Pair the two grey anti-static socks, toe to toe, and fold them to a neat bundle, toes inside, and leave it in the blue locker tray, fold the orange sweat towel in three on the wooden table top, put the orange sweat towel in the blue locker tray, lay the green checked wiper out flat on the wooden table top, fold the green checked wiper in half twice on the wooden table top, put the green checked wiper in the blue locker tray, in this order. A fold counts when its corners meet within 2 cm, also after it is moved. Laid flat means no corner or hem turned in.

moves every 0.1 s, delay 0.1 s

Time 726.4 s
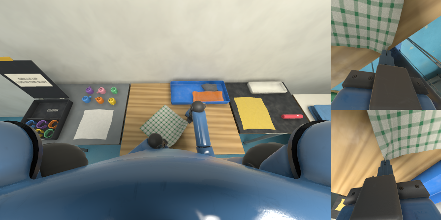C563 R544694329500600501425499567002e554652251 L497695277517598495573484433002e426648229 E500563

R470469527504501499500 L469470528507500508500
R466475530506500498500 L466475531509500508500
R464483532506500497500 L463482533510500507500
R464490532505501497500 L462490533508499505500
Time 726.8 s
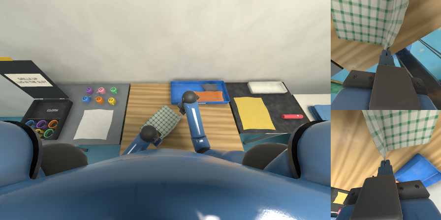C563 R529683342503600509426496567002e549650264 L482683290506600507574500432002e430648226 E500563

R466500530499501494500 L464500531502500501500
R468509528493501492500 L467510530496501497500
R470517527491501491500 L470518529492501495500
R472523526491501490500 L471524527491501494500
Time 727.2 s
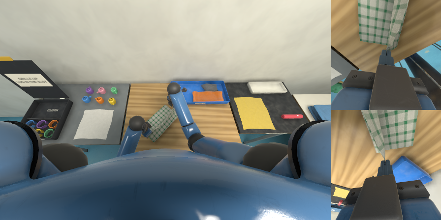C563 R516685353513599503427507568002e542646277 L469686301509600504573497432002e438649225 E500563

R475527523494501491500 L474527524491500494500
R478528519497501492500 L477529520490500495500
R481527516499501493500 L481527516490501496500
R485523512499501494500 L485522513491500496500
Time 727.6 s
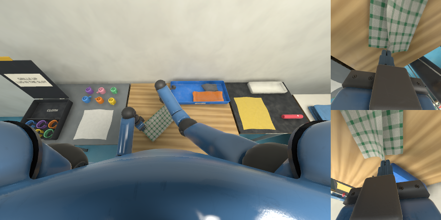C563 R504698363528596494431524568002e527632297 L457699311518597487571478434002e447651239 E500563

R491517507499500496500 L490515509494500497500
R497508503500500498500 L496507504
hold
hold
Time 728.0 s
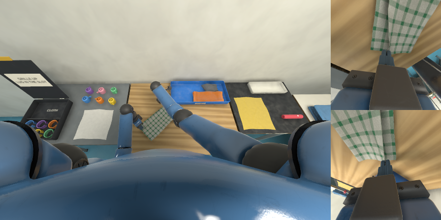C563 R502703365532595494432527568002e522626302 L454703314521596482571472435002e447652244 E500563

L500499499
R500500500
hold
L500501501
